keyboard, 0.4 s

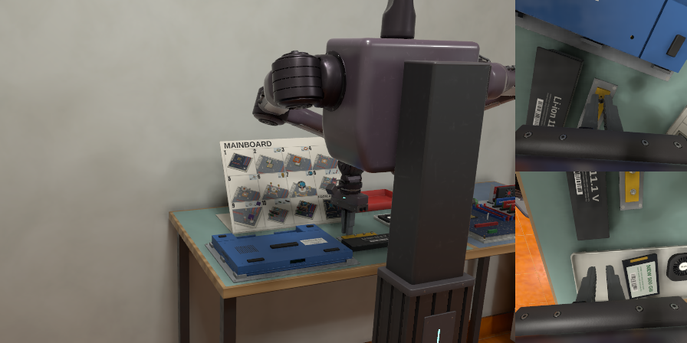R 494 493 1503, 0 100 0, -36 0 93, 14. L 285 542 1487, 0 100 0, -59 0 81, 7. Base. Camera 570, 1 24 97, 100 -2 0

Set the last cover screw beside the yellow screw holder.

L> f4 x7
